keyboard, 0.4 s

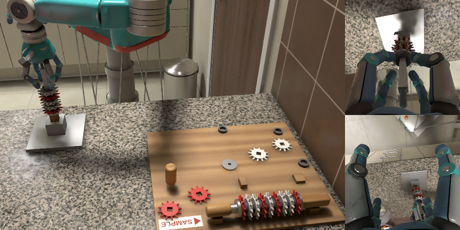R -431 390 1063, 0 100 0, 71 0 -70, 126, tips 0 -73 123, 72 0 123, 0 72 123, -72 0 123. L -350 500 844, 0 100 2, -73 1 -68, 36, tips 0 25 123, 25 0 123, 0 -25 123, -25 0 123. Base. Camera 1568, 0 59 81, 100 0 0

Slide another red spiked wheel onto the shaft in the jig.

L> d11 r73 s8 q2 z17 thumb 0 9 0 index 9 0 0 middle 0 -9 0 ring -10 0 0
